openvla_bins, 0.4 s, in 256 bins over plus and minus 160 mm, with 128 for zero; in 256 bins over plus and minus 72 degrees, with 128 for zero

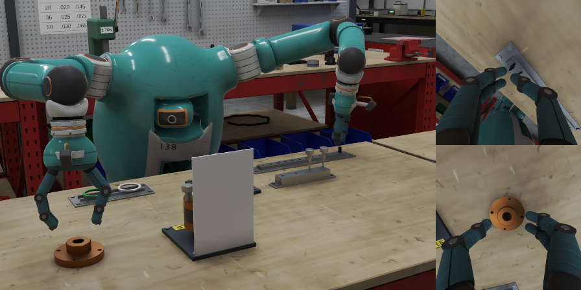R -254 129 1030, 4 99 11, -98 6 -19, 58, tips 0 -38 145, 12 37 146, -12 37 146. L 339 -19 1638, -4 86 51, -32 47 -82, 6, tips 0 12 145, 12 -11 147, -12 -11 146. Base. Camera 1320, -2 -97 -26

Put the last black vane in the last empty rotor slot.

128 128 128 128 128 128 117 128 128 128 128 128 128 128 128 128 128 136 129 128 128 128 12 128 128 128 128 128 128 128 128 128 128 128 128
